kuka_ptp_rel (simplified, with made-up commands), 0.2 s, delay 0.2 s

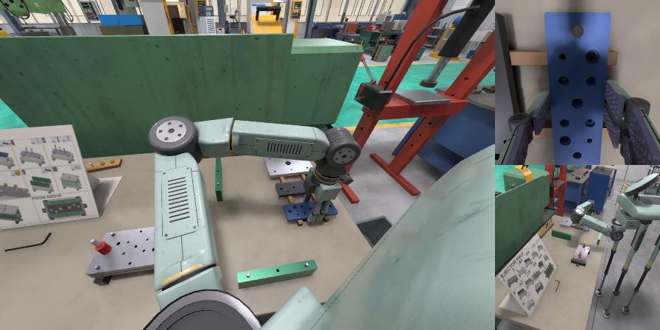R joints 10 106 84 119 73 87 -13, 356 -394 35, 0 0 -100, -90 45 0, 56. Torso joints 618. Base. Camera 224 -48 504, 61 -42 -67, -57 -82 0

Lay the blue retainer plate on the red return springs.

PTP_REL {A1 -2.91, A2 0.92, A3 -2.37, A4 1.26, A5 -1.81, A6 1.08, A7 0.60}
GRIP(45.9)
